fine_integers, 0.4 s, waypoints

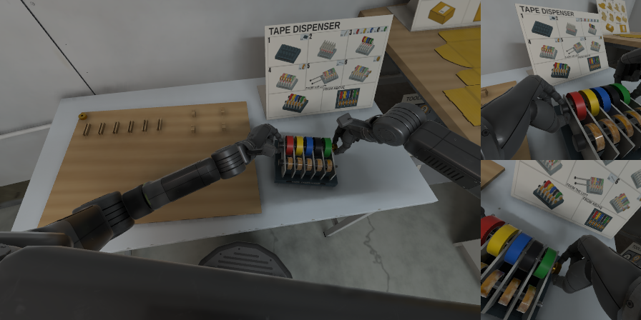R 481 -241 65, -15 13 -98, 99 4 -14, 10, tips 15 28 124, 15 63 125, 7 44 66, -10 41 58, -21 40 53. L 470 -64 63, 21 -66 -72, -97 -4 -24, 8, tips 16 -30 124, 15 -62 125, 7 -44 66, -10 -41 58, -21 -40 53. Base. Head 7 58. Camera 77 7 622, 50 7 -87, 12 -99 -1
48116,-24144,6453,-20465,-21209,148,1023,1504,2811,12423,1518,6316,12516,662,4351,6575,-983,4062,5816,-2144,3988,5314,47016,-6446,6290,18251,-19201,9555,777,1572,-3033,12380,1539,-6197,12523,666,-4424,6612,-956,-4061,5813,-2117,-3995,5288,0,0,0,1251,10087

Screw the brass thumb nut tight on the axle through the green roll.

48244,-24022,6391,-18558,-18671,4135,0,1582,4322,12026,1758,4927,12075,665,4453,6254,-981,4179,5653,-2163,4140,5133,46924,-6424,6351,17280,-21737,14551,0,1588,-4287,12021,1737,-4936,12136,665,-4424,6353,-1011,-4152,5651,-2096,-4041,5184,3,-2,-2,1223,10084
